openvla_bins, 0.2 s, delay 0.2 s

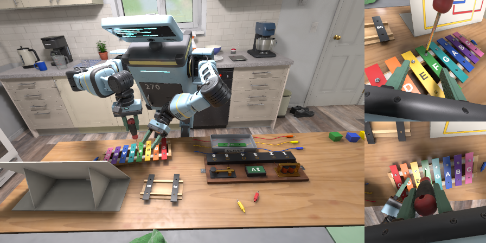R -217 26 787, 6 84 54, -99 12 -8, 32. L -169 113 903, -50 83 -25, -77 -30 56, 60. Base. Camera 637, -5 -85 -53

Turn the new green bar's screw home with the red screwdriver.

129 128 129 124 57 84 1 128 128 128 128 128 128 139 128 128 128
